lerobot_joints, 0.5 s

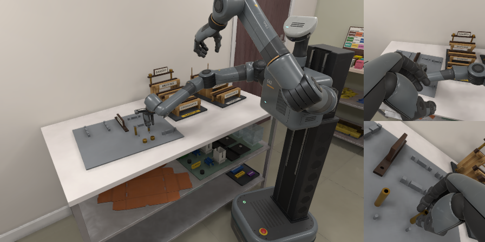R joints 74 38 -80 56 55 -96 119, 719 -313 53, 1 -5 -100, 9 -99 5, 5, tips 16 37 123, 24 58 124, 6 58 125, -13 52 121. L joints 100 56 -37 92 120 -89 47, 467 -4 522, -40 -34 -85, -76 64 10, 29, tips 17 -24 123, 26 -70 125, 6 -70 124, -15 -70 121. Torso joints 577. Base. Camera 820 896 728, -21 -85 -48, -97 26 -3
{"right_j1.pos": 74.2, "right_j2.pos": 38.3, "right_j3.pos": -79.6, "right_j4.pos": 56.4, "right_j5.pos": 54.6, "right_j6.pos": -95.5, "right_j7.pos": 119.4, "right_grip.pos": 5, "right_thumb_x.pos": 16.4, "right_thumb_y.pos": 36.7, "right_thumb_z.pos": 123.4, "right_index_x.pos": 24.5, "right_index_y.pos": 58.0, "right_index_z.pos": 124.4, "right_middle_x.pos": 5.6, "right_middle_y.pos": 57.6, "right_middle_z.pos": 124.7, "right_ring_x.pos": -13.0, "right_ring_y.pos": 52.3, "right_ring_z.pos": 121.0, "left_j1.pos": 100.3, "left_j2.pos": 55.7, "left_j3.pos": -37.2, "left_j4.pos": 91.6, "left_j5.pos": 119.6, "left_j6.pos": -89.4, "left_j7.pos": 47.0, "left_grip.pos": 31, "left_thumb_x.pos": 16.8, "left_thumb_y.pos": -23.8, "left_thumb_z.pos": 123.3, "left_index_x.pos": 25.6, "left_index_y.pos": -69.7, "left_index_z.pos": 124.8, "left_middle_x.pos": 5.6, "left_middle_y.pos": -69.7, "left_middle_z.pos": 124.3, "left_ring_x.pos": -14.7, "left_ring_y.pos": -70.3, "left_ring_z.pos": 120.9, "t1.pos": 577.0, "forward.pos": 0.0, "left.pos": 0.0, "turn_left.pos": 0.0}

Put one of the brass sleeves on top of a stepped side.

{"right_j1.pos": 74.9, "right_j2.pos": 54.5, "right_j3.pos": -77.1, "right_j4.pos": 76.7, "right_j5.pos": 55.7, "right_j6.pos": -99.2, "right_j7.pos": 117.4, "right_grip.pos": 0, "right_thumb_x.pos": 16.8, "right_thumb_y.pos": 41.6, "right_thumb_z.pos": 122.0, "right_index_x.pos": 24.5, "right_index_y.pos": 54.3, "right_index_z.pos": 123.2, "right_middle_x.pos": 5.6, "right_middle_y.pos": 54.8, "right_middle_z.pos": 123.7, "right_ring_x.pos": -12.6, "right_ring_y.pos": 52.3, "right_ring_z.pos": 121.1, "left_j1.pos": 100.6, "left_j2.pos": 55.6, "left_j3.pos": -37.2, "left_j4.pos": 91.5, "left_j5.pos": 119.5, "left_j6.pos": -89.5, "left_j7.pos": 47.2, "left_grip.pos": 30, "left_thumb_x.pos": 16.8, "left_thumb_y.pos": -23.6, "left_thumb_z.pos": 123.3, "left_index_x.pos": 25.2, "left_index_y.pos": -69.0, "left_index_z.pos": 124.8, "left_middle_x.pos": 5.6, "left_middle_y.pos": -69.7, "left_middle_z.pos": 124.3, "left_ring_x.pos": -14.3, "left_ring_y.pos": -70.7, "left_ring_z.pos": 120.9, "t1.pos": 576.0, "forward.pos": 0.0, "left.pos": 0.0, "turn_left.pos": 0.0}
